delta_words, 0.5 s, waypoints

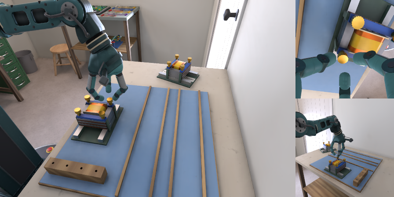R -135 335 429, -12 99 5, -92 -13 37, 31, tips 0 -24 152, 20 12 152, -20 12 152. Base. Camera 455, -2 64 77, 100 3 0

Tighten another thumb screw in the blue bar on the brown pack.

R right 1 down 17 near 1 tipaway 0 close 7t500505499i496497498m503498498 B501500500
